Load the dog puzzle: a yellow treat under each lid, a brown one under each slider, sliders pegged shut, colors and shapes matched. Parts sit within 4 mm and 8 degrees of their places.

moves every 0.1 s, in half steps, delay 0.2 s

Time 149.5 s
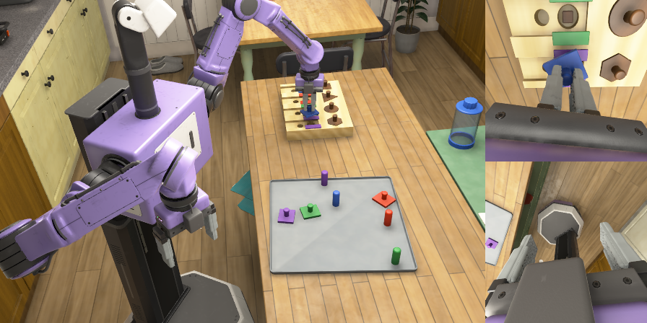C539 R458692417500600500423500436094e383671405 L539751633500600499598500479016e487637601

L465500638503528499500e512528550
L465500638503528499500e505534558
L466500637502528501500e502538565
L466502635502528501500e498544570
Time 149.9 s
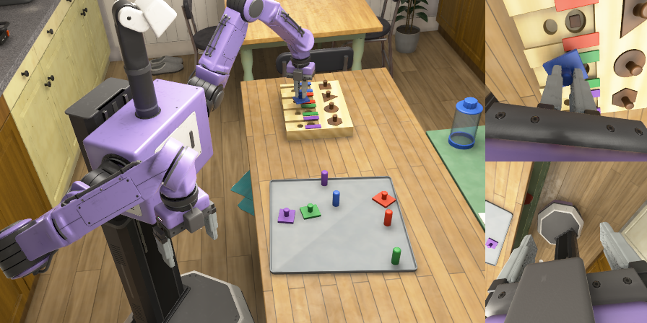C539 R458692417500600500423500436094e383671405 L533751656500600499593500464016e490641608

L467506628502528501500e498548568
L472512613501524498500e504550557
L476516593501520498500
L485522559
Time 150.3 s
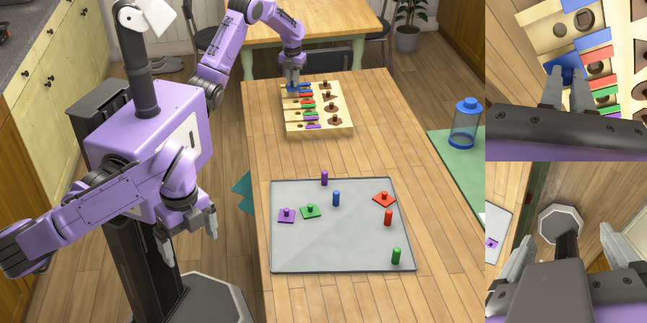C539 R458692418500600500423500436094e383671405 L527751678500600499586500449016e490648619

L492524530
L498518508
hold
hold
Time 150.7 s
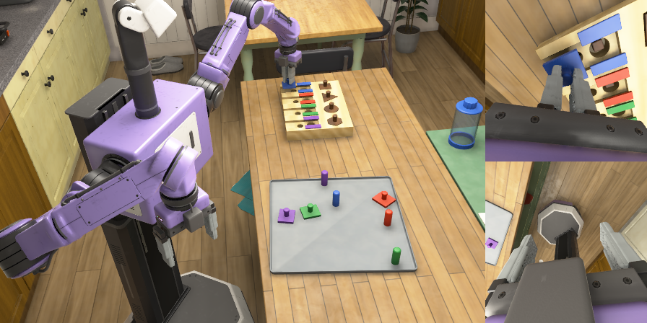C539 R458692418500600500423500436094e383671405 L525755688500600499582499443016e490655626

hold
L500500500
hold
L502506501
L502514501
L502520501
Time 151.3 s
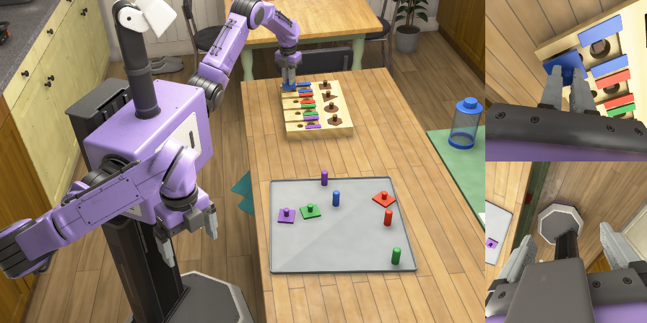C539 R458692418500600500423500436094e383671405 L525756688500600500582500443016e490655627

L502522501
L500520500
L500520500
L498516499
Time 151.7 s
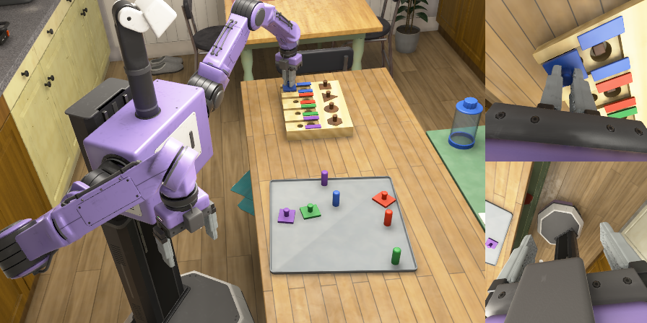C539 R458692418500600500423500436094e383671405 L525759688500600500582500443016e491657628

hold
hold
hold
L511502501
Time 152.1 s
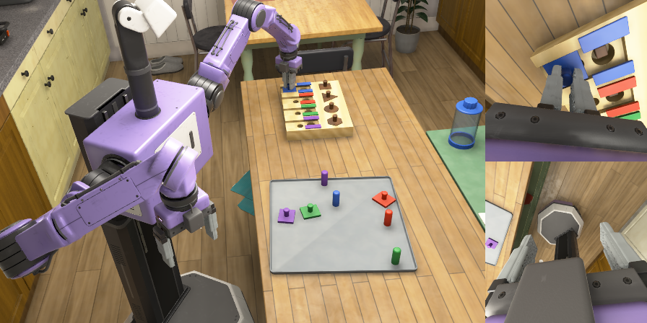C539 R458692417500600500423500436094e383671405 L525761688500600500582500443016e491658628

L524502500
L544502501
L559502502500500500500
L562502501
L557502501
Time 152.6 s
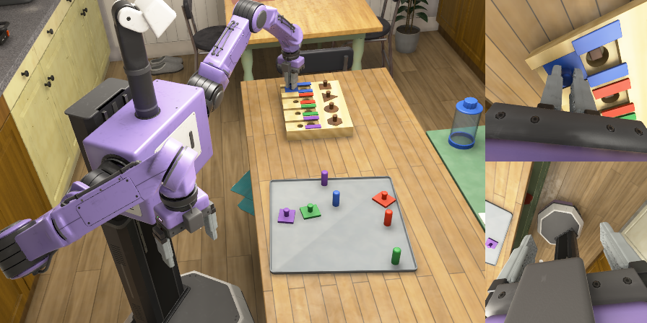C539 R458692417500600500423500436094e383671405 L528761688500600500582500443016e492660629

L542502500
L528502502
hold
L506502501
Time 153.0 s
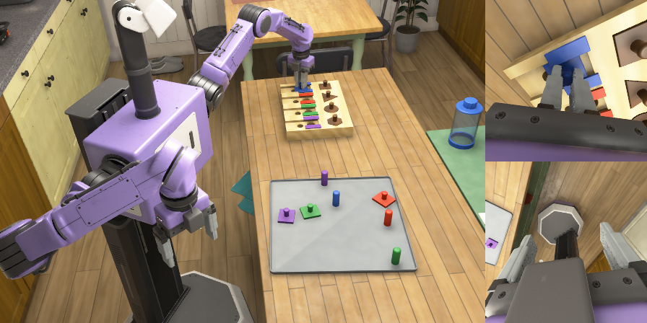C539 R458692417500600500423500436094e383671405 L538761688500600500582500443016e496664629

hold
hold
hold
L500502500500500500513
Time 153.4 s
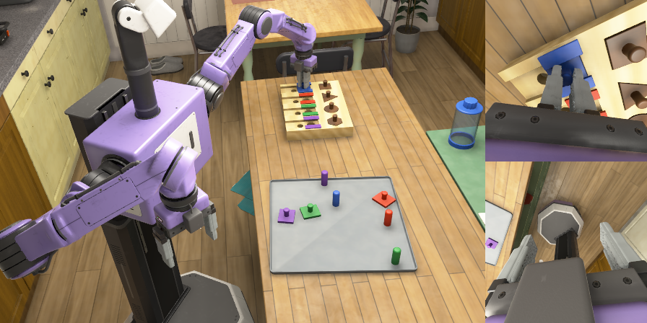C539 R458692417500600500423500436094e383671405 L540761688500600500582500443016e496665630

hold
hold
hold
hold
hold
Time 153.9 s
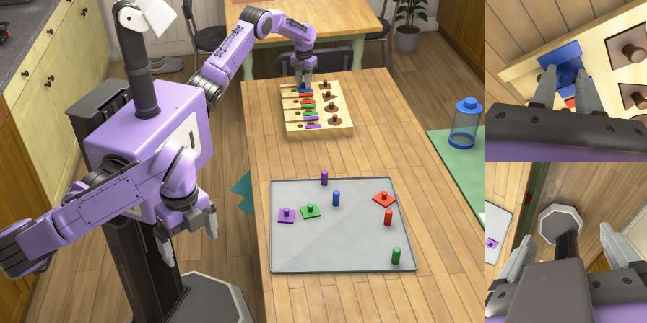C539 R458692418500600500423500436094e383671405 L540762688500600500582500443029e496665630

hold
hold
hold
L498500499
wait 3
L500474500
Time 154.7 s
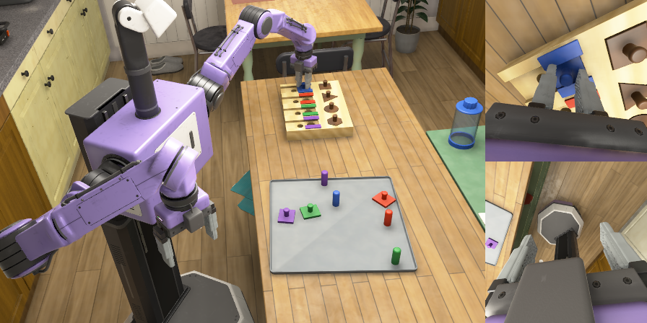C539 R458692418500600500423500436094e383671405 L539761688500600500582500443029e496665630

L503452493
L510444460
L520454421e505440443
L530470386e512438428
